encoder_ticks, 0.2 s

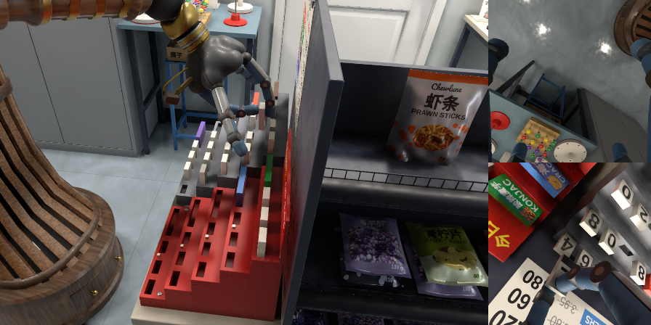R joints 32 89 -99 96 54 -60 -26, 871 -64 249, 60 12 -79, -19 98 0, 195, tips 0 -142 158, -10 0 162, 0 140 160, -31 0 184. L joints -9 100 80 117 -104 -94 -20, 427 614 405, 0 0 -100, 0 -100 0, 195, tips 0 110 179, 110 0 179, 0 -110 179, -110 0 179. Torso joints 385. Camera 1040 -727 665, -21 75 -62, 96 29 4
2415,3057,916,3138,2658,1360,1757,195,0,-142,158,-10,0,162,0,140,160,-31,0,184,1946,3188,2956,3381,870,974,1824,195,0,110,179,110,0,179,0,-110,179,-110,0,179,385

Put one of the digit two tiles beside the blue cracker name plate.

2478,3063,905,3157,2673,1393,1721,195,0,-142,158,-11,1,161,0,140,161,-28,-1,183,1946,3191,2951,3380,865,971,1824,195,0,110,179,110,0,179,0,-110,179,-110,0,179,379
